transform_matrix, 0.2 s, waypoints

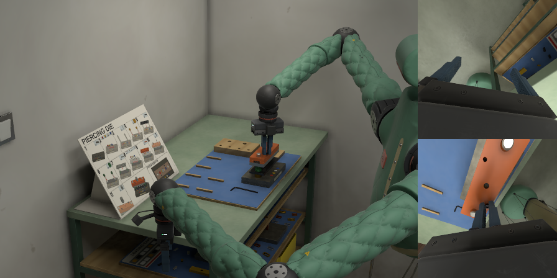R 478 -414 132, 0 0 -100, -97 -25 0, 8. L 814 91 -3, 0 0 -100, 0 -100 0, 110. Base. Camera 682 1642 960, 0 -94 -35, -100 0 0
right matrix: 0.253 -0.967 0.003 0.478 -0.967 -0.253 0.003 -0.414 -0.002 -0.003 -1.000 0.132; gripper: 0.008
left matrix: 1.000 0.000 -0.002 0.814 0.000 -1.000 0.002 0.091 -0.002 -0.002 -1.000 -0.003; gripper: 0.110
base: 0.000 0.000 0.000

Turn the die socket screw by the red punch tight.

right matrix: -0.239 -0.971 0.003 0.477 -0.971 0.239 0.002 -0.414 -0.003 -0.002 -1.000 0.132; gripper: 0.000
left matrix: 1.000 0.000 -0.002 0.814 0.000 -1.000 0.001 0.091 -0.002 -0.001 -1.000 -0.003
